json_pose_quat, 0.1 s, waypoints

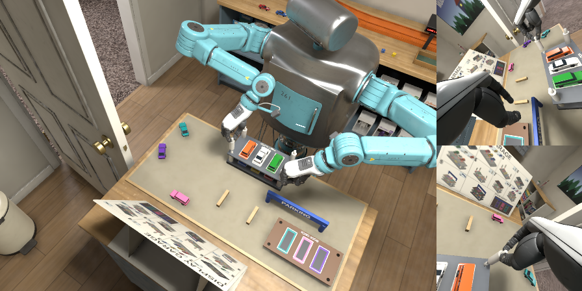R 432 -88 1025, 3 -1 -100, 91 -41 4, 0, tips 15 35 124, 16 55 126, 6 44 68. L 470 169 1049, 0 1 -100, -62 79 0, 11, tips 15 -29 124, 15 -65 126, 7 -43 74. Base. Camera 1009 279 1910, -48 -35 -81, -62 79 2
{"right": {"position": [0.432, -0.088, 1.025], "rotation": [0.015, 0.838, 0.545, 0.010], "gripper": 0.000, "thumb": [0.015, 0.035, 0.124], "index": [0.016, 0.055, 0.126], "middle": [0.006, 0.044, 0.068]}, "left": {"position": [0.470, 0.169, 1.049], "rotation": [0.002, -0.327, 0.945, 0.003], "gripper": 0.011, "thumb": [0.015, -0.029, 0.124], "index": [0.015, -0.065, 0.126], "middle": [0.007, -0.043, 0.074]}, "base": [0.000, 0.000, 0.000]}

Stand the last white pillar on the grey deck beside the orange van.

{"right": {"position": [0.428, -0.085, 1.018], "rotation": [0.012, 0.837, 0.547, 0.008], "gripper": 0.001, "thumb": [0.015, 0.040, 0.122], "index": [0.017, 0.050, 0.123], "middle": [0.006, 0.044, 0.067]}, "left": {"position": [0.471, 0.169, 1.049], "gripper": 0.012, "thumb": [0.015, -0.028, 0.125], "index": [0.015, -0.066, 0.125], "middle": [0.007, -0.044, 0.073]}}
